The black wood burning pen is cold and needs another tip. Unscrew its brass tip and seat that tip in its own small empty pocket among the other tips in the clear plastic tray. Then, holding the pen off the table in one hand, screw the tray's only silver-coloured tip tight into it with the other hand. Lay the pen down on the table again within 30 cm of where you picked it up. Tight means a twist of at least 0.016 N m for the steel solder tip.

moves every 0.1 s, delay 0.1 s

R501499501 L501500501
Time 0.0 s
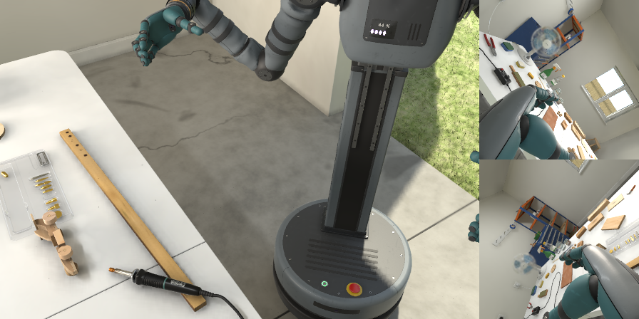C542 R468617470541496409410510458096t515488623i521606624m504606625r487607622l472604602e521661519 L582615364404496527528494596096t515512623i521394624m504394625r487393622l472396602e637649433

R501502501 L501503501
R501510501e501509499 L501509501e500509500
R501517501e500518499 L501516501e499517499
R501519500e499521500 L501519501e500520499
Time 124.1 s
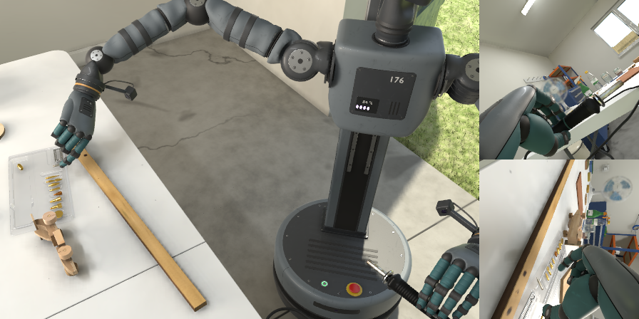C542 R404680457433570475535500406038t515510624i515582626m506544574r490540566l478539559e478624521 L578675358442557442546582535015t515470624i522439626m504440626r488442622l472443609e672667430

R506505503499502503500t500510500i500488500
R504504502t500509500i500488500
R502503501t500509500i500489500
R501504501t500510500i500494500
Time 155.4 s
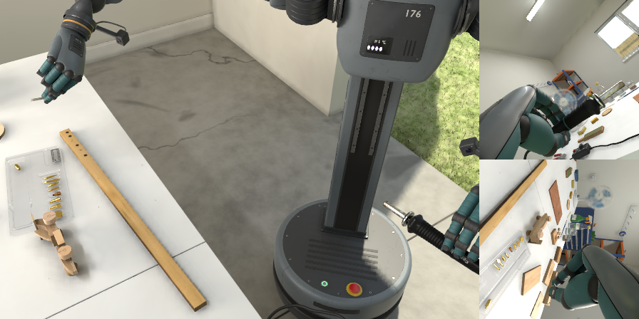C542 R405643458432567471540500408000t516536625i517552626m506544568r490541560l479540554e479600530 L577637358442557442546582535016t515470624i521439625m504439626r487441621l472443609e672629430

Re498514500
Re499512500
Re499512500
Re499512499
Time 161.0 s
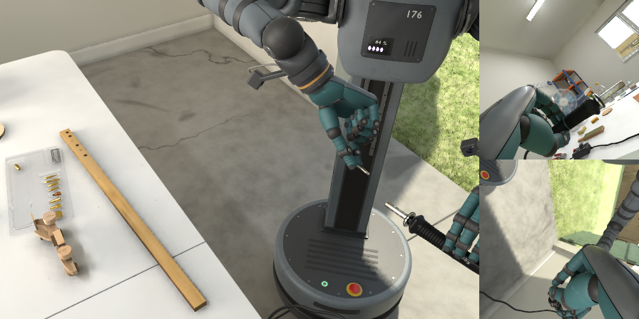C542 R551630393526563427576533556000t515537625i517552626m506545565r490542558l478541552e485583465 L578637357442557442546582535016t515469624i521439625m505439626r487441622l472443609e672629431

R508499494498498500500
R504499495
R504500496
R502500498
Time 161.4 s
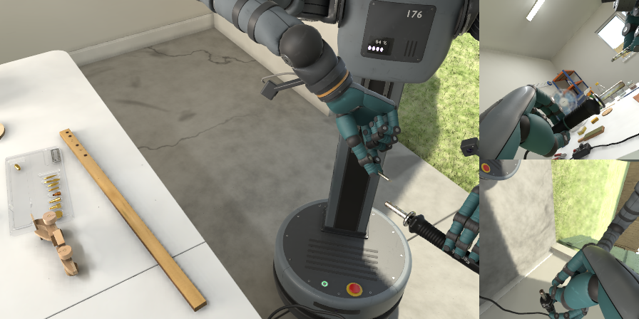C542 R555630390528562427574535557000t515537625i517552626m506545565r490542558l478541552e487583462 L578637357442557442546582535016t515469624i521439625m505439626r487441622l472443609e672629431

hold
hold
hold
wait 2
R499500502
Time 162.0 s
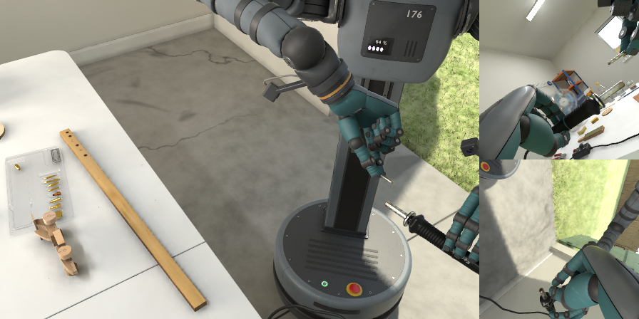C542 R556630389528562426574535557000t515537625i517552626m506545565r490542558l478541552e488583461 L578637357442557442546582535016t515470624i521439625m505439626r487441622l472443609e672629431

hold
hold
hold
R501500502498500503500
R502501503496500506500
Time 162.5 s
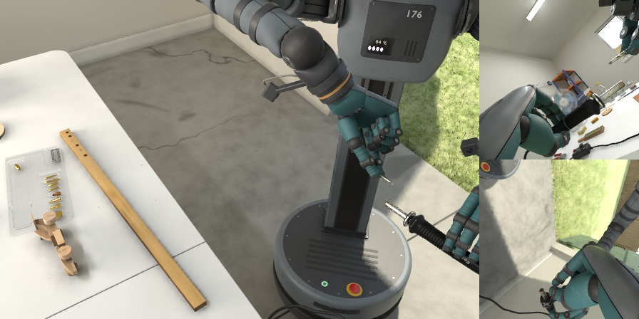C542 R555630389528562426574535557000t515537625i517552626m506545565r490542558l478541552e488582462 L578637357442557442546582535016t515469624i521439625m505439626r487441622l472443609e672629431

R503502504493500509500
R504503505491500512500 Lt502480494m500505498
R504504505491500513500
R504505505491500514500
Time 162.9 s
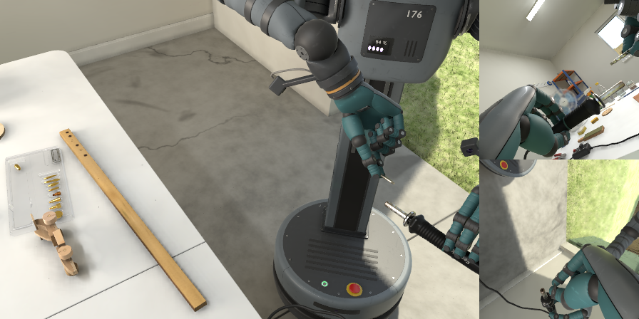C542 R556631390520557421569550553000t515537625i517552626m506545565r490542558l478541552e490577462 L578637357442557442546582535016t515470624i521439625m505439626r487441622l472443609e672629431

R503506504490500514500
R503506504490500513500
R502505504491500513500e521481499
R502505504491500514500e520486497
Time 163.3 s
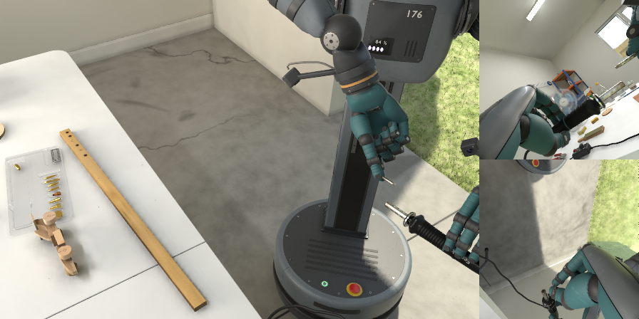C542 R558633391509548413556570544000t515537625i517552626m506545565r490542558l478541552e499566463 L578637357442557442546582535016t515470624i521439625m505439626r487441622l472443609e672629431

R501506504490500513500e520488495
R501506503490500513500e519492493
R501506503491500514500e516498489
R501506503490500514500e512504486
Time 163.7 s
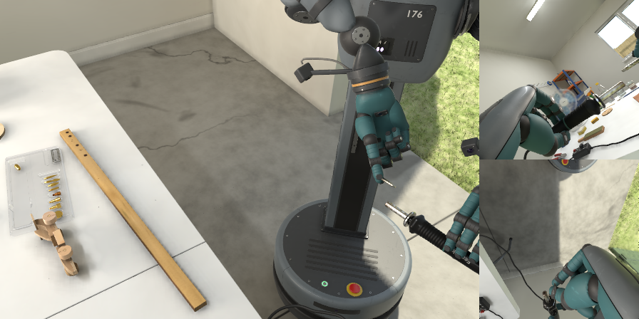C542 R558635392500536407540586533000t515537625i517552626m506545565r490542558l478541552e507560462 L578637357442557442546582535016t515470624i521439625m505439626r487441622l472443609e672629431

R500506502490500513500e510507484
R499505502490500513500e513506485
R499505502490500513500
R499505501491500512500e515508484
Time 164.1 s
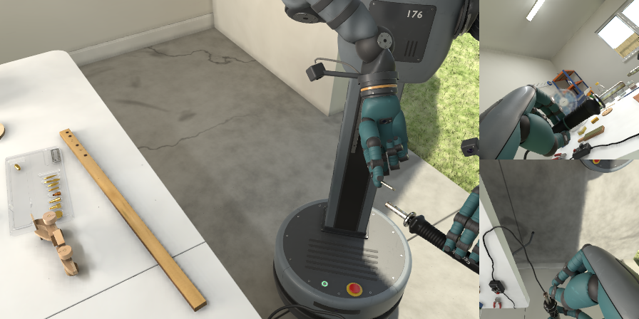C542 R558638392494521402520596520000t515537625i517552626m506545565r490542558l478541552e513562456 L578637357442557442546582535016t515470624i521439625m505439626r487441622l472443609e672629431

R499504501493500510500e509510486
R499503501495500507500e506509489
R498501501497500504500
R499500502
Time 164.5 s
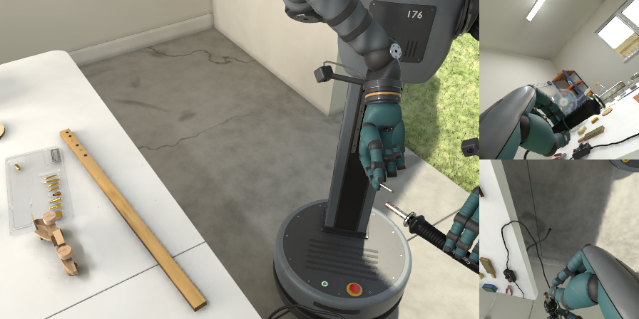C542 R558639392492509401505600508000t515537625i517552626m506545565r490542558l478541552e518565450 L578637357442557442546582535016t515470624i521439625m505439626r487441622l472443609e672629431

R499500502
hold
hold
R496500499
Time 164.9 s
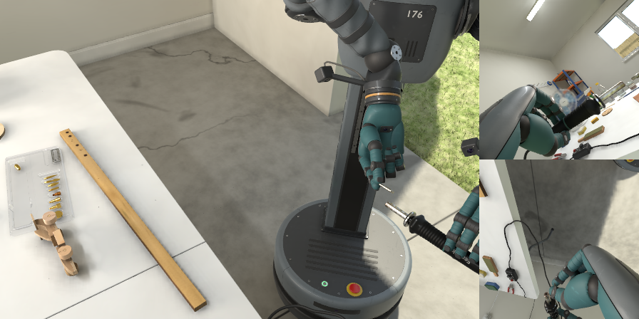C542 R558639392492508401504600508000t515537625i517552626m506545565r490542558l478541552e518566450 L578637357442557442546582535016t515470624i521439625m505439626r487441622l472443609e672629431

R494500497501499500500e489507499 Lt503480493r501503499
R493500496501499501500e487509499
R492500496501500501500e489508499
R493499496501500501500
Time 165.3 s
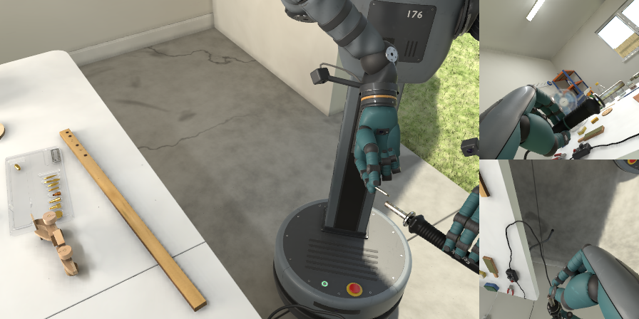C542 R555639390493509401503600509000t515537625i517552626m506545565r490542558l478541552e515567450 L578637357442557442546582535015t515469624i521439625m505439626r488441621l472443609e672629431

R494499497
R495500498
R497500498
R499500498
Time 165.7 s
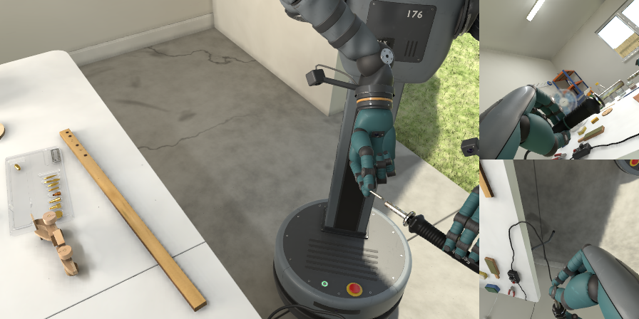C542 R553639388493510401502599510000t515537625i517552626m506545565r490542558l478541552e512568450 L578637357442557442546582535015t515469624i521439625m505439626r488441621l472443609e672629431

R500500499501500500500
hold
hold
hold
R499498501500499501500
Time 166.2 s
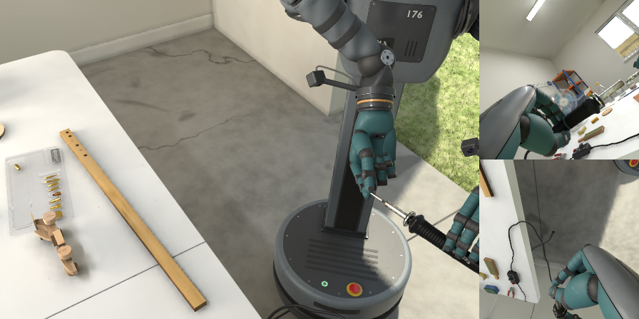C542 R553639387493511401502599511000t515537625i517552626m506545565r490542558l478541552e512569450 L578637357442557442546582535015t515469624i521439625m505439626r488441621l472443609e672629431

R499498500
R499498500500499500500
R499498500
hold
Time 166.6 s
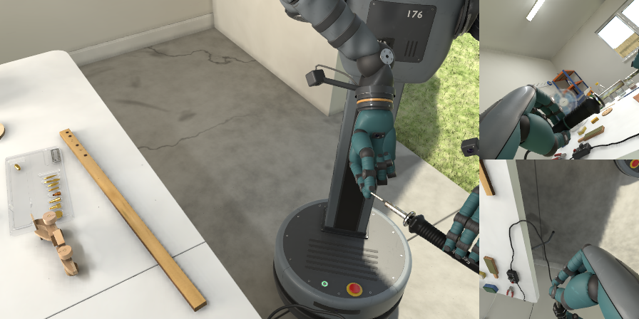C542 R553639387494511401501599511000t515537625i517552626m506545565r490542558l478541552e512568451 L578637357442557442546582535015t515469624i521439625m505439626r488441621l472443609e672629431

hold
hold
R500499500
hold
R500500500
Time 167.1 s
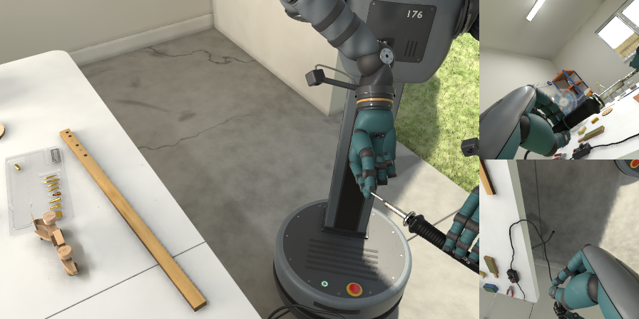C542 R553638387494511401501599511000t515537625i516552626m506545565r490542558l478541552e512568451 L578637357442557442546582535015t515469624i521439625m505439626r488441621l472443609e672629431

hold
R500500500
hold
hold
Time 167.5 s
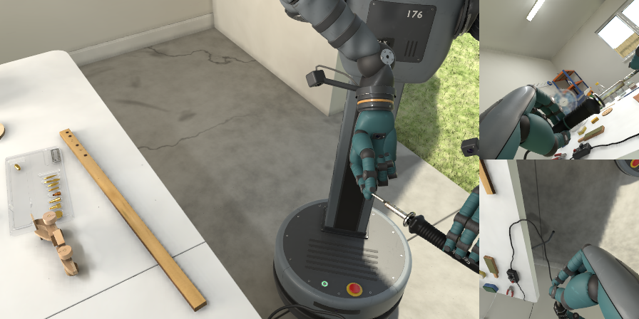C542 R553639386494511401501599511000t516537625i516552626m506545565r490542558l478541552e512568451 L578637357442557442546582535015t515469624i521439625m505439626r488441621l472443609e672629431

R501499500
hold
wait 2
R499500501
R499500502
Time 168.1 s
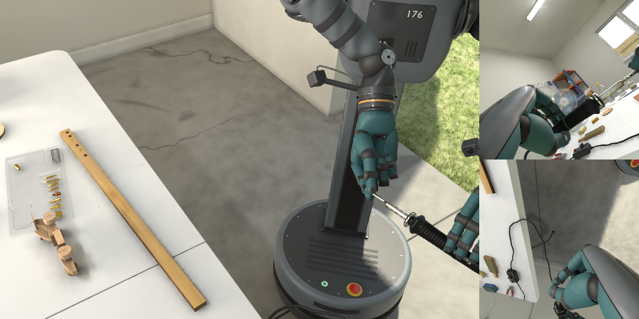C542 R554639386494511401501599511000t516538625i516552626m506545565r490542558l478541552e512568450 L578637357442557442546582535015t515469624i521439625m505439626r488441621l472443609e672629431

R499500502
R499500502
hold
R499500501
R499500501501500500500
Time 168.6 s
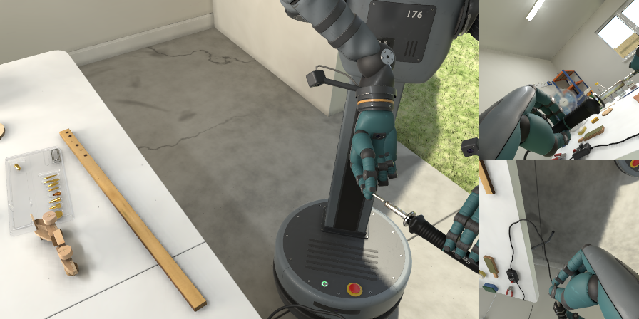C542 R554639386494511401501599511000t516538625i516552626m506545565r490542558l478541552e512568451 L578637357442557442546582535015t515469624i521439625m505439626r488441621l472443609e672629431

hold
hold
hold
R499499502
R498500502
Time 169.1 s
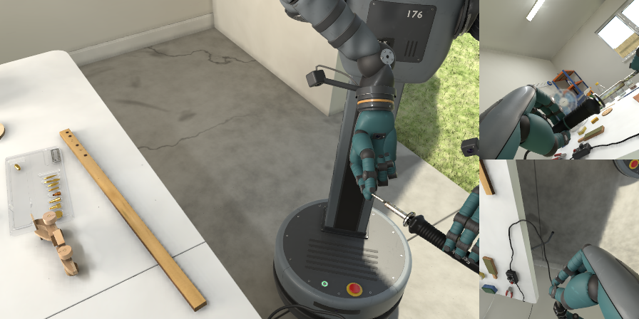C542 R553639386494512401501599512000t516538625i516552626m506545565r490542558l478541552e512568451 L578637357442557442546582535015t515469624i521439625m505439626r488441621l472443609e672629431

R498500502
hold
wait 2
R500499502
hold
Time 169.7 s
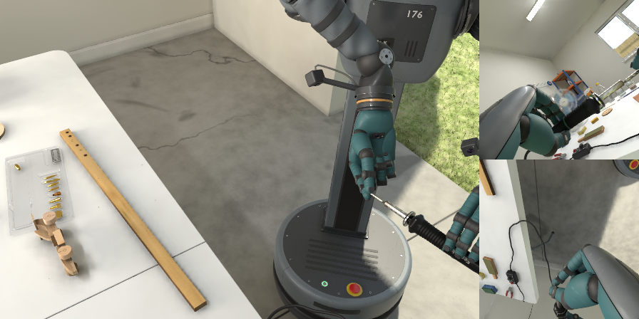C542 R553639387494512401501599512000t516538625i516553626m506545565r490542558l478541552e511568451 L578637357442557442546582535015t515469624i521439625m505439626r488441621l472443609e672629431

R500499501
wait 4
R499499501
hold
R500499501
hold
hold
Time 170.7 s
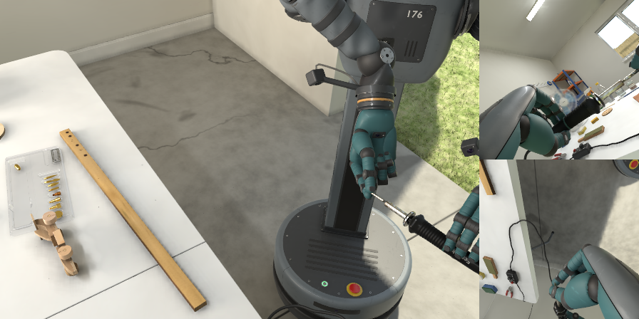C542 R553638386494512401501599512000t516538625i516553626m506545565r490542558l478541552e512568451 L578637357442557442546582535015t515469624i521439625m505439626r488441621l472443609e672629431

hold
R499500501
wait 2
R500500501
R500500500 Lt501480493r500502499
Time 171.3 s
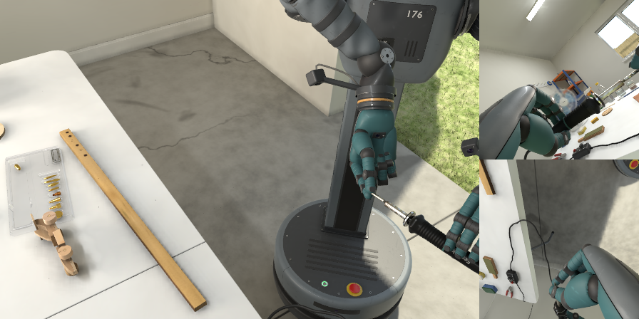C542 R553638386494512401501599512000t516538625i516553626m506545565r490542558l478541552e512568451 L578637357442557442546582535015t515469624i521439625m505439626r488441621l472443609e672629431

hold
R500500501
R500500501
hold
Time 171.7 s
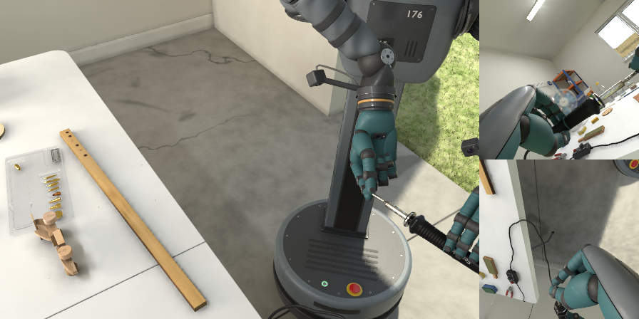C542 R553639386494512401501599512000t516538625i516553626m506545565r490542558l478541552e512568451 L578637357442557442546582535015t515469624i521439625m505439626r488441621l472443609e672629431

hold
hold
hold
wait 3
R499500502
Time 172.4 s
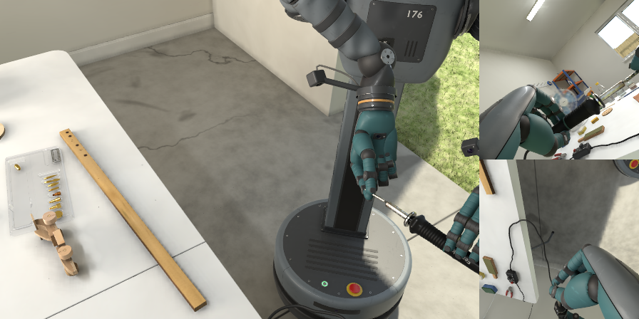C542 R554639386494512401501599512000t516538625i516553626m506545565r490542558l478541552e512568451 L578637357442557442546582535015t515469624i521439625m505439626r488440621l472443609e672629431

hold
hold
hold
hold
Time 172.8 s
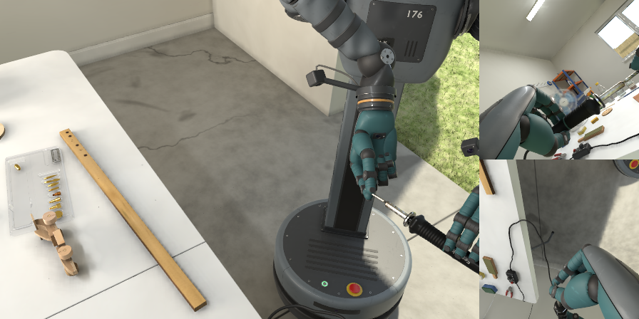C542 R553639386494512401501599512000t516538625i516553626m506545565r490542558l478541552e512568451 L578637357442557442546582535015t515469624i521439625m505439626r488440621l472443609e672629431

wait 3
R499499502
Lt503480493m499506497
hold
R499500501
